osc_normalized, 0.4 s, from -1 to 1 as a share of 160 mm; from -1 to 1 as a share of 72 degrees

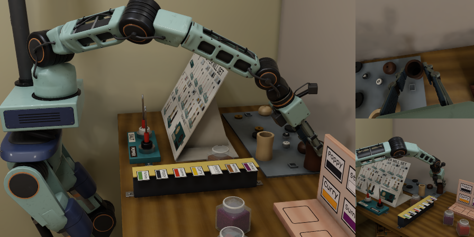R 773 -256 88, 58 8 -81, 14 -99 0, 51. Base. Camera 235 -1287 599, 13 92 -36, 99 -14 -1

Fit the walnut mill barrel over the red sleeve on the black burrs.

[-0.142, 0.068, 0.470, -0.002, -0.002, 0.056, 0.34, 0.000, 0.000, 0.000]
